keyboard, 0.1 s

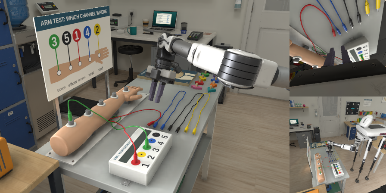R 38 421 883, -25 93 -29, 75 -1 -66, 21. Base. Camera 540, 0 42 91, 100 0 0

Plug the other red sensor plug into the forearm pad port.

> d1 f2 w3
